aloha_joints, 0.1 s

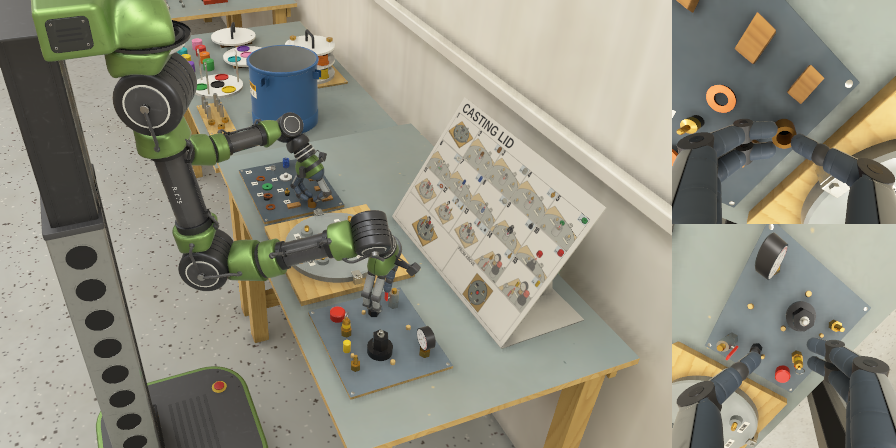R joints 25 2 109 36 -91 122, 481 -337 965, 0 0 -100, -76 -65 0, 50, tips 0 -34 145, 12 33 147, -12 33 147. L joints 11 2 89 40 -74 108, 514 226 847, 3 -4 -100, 56 -82 5, 13, tips 0 16 129, 12 -15 131, -12 -15 131. Torso joints 734. Base. Camera -10 -1317 1987, 29 74 -60, 93 -36 1
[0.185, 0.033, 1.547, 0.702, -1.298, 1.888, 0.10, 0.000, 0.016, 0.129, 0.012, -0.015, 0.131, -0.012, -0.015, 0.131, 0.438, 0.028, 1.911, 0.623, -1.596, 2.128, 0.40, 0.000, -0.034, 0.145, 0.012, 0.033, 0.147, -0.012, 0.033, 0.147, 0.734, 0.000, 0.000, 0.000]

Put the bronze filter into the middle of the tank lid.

[0.185, 0.033, 1.546, 0.702, -1.297, 1.888, 0.00, 0.000, 0.011, 0.127, 0.012, -0.012, 0.130, -0.012, -0.012, 0.130, 0.438, 0.028, 1.911, 0.623, -1.597, 2.128, 0.40, 0.000, -0.034, 0.145, 0.012, 0.033, 0.146, -0.012, 0.033, 0.146, 0.734, 0.000, 0.000, 0.000]
